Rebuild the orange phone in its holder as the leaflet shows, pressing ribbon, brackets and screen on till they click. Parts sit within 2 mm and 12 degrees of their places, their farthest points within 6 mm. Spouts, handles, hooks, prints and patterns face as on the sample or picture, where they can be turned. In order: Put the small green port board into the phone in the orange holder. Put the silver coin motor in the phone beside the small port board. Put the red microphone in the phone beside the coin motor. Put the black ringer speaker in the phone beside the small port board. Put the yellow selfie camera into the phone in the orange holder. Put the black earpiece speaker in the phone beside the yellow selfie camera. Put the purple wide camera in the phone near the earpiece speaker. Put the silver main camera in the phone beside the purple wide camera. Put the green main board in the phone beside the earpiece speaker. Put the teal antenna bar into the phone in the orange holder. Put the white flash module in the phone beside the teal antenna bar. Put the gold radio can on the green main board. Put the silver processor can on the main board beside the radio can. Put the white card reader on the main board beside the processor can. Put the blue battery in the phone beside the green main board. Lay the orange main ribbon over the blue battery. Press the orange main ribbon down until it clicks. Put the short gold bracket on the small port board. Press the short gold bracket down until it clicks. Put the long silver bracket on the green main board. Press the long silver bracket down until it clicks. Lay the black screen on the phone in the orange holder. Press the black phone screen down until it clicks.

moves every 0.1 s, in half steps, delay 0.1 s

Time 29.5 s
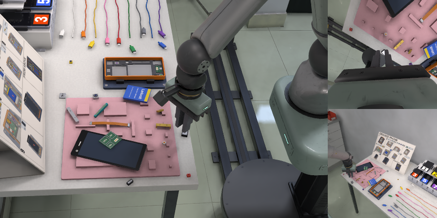C546 R529720440500600500433500574013e589604478

R518500422500538500500
R518504420500538500500
R517512422500538500500
R513524438500532500500
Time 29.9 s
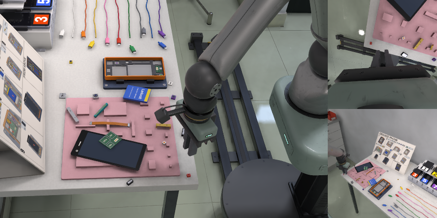C546 R533721423500600500457499590013e588606470

R508534456498526501500
R504532478498518501500
R502524491500510500500
R501514498
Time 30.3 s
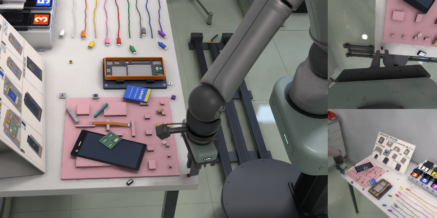C546 R535727415500600500474500596013e585609462

hold
hold
hold
hold
R500506500500502500500
